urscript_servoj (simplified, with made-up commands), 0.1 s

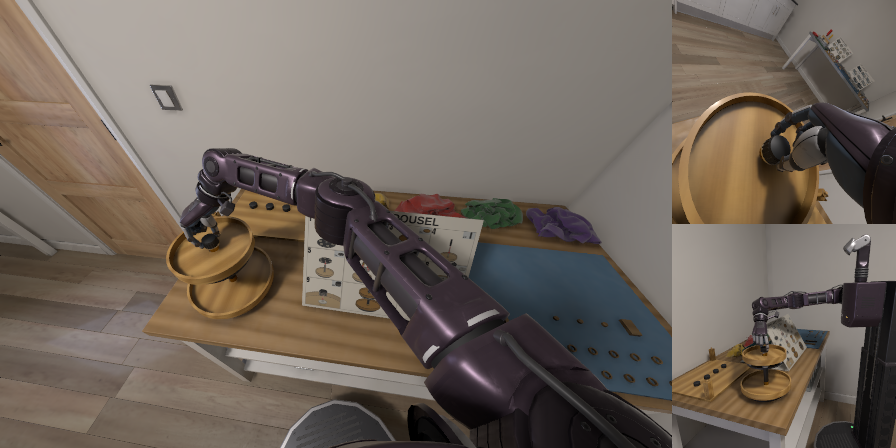R joints 85 -5 -84 46 107 -63 -45, 551 175 218, 0 0 -100, 0 100 0, 9, tips 0 25 105, 27 55 106, 5 37 59, -8 35 52, -18 34 47. Torso joints 748. Base. Head -16 46. Camera 130 -23 630, 67 -19 -72, -28 -96 0
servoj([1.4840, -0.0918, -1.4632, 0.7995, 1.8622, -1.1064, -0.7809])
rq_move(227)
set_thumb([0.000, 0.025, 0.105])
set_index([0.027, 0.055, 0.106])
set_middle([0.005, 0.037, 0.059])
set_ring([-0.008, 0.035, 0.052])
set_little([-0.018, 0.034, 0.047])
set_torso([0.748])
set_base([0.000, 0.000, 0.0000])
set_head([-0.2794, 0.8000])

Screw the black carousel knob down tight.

servoj([1.4843, -0.0896, -1.4643, 0.8043, 1.8608, -1.1050, -0.7772])
rq_move(255)
set_thumb([-0.001, 0.027, 0.105])
set_index([0.027, 0.053, 0.105])
set_head([-0.2822, 0.8003])
